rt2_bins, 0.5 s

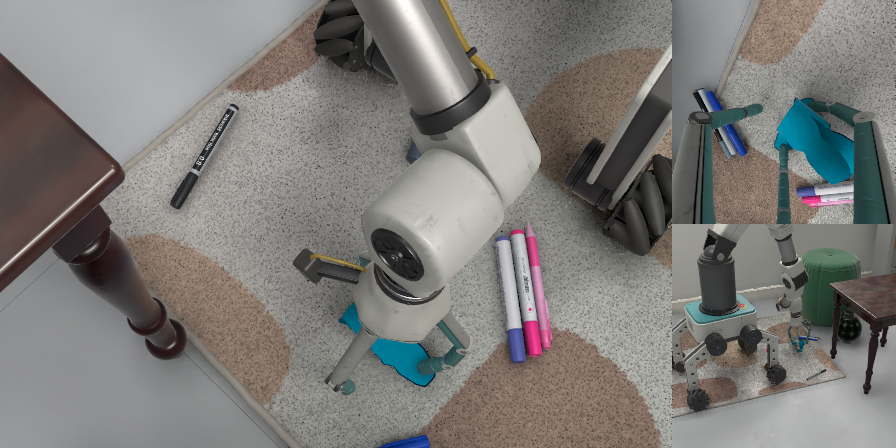R 487 49 26, 15 -2 -99, -98 11 -15, 79, tips 0 -44 200, 42 23 200, -41 23 200. Base. Camera 662 149 916, -27 -23 -93, -60 80 -2

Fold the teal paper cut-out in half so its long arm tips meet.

0 123 123 134 128 128 128 173 128 134 128 120 122 127 136 123 128 128 128 128
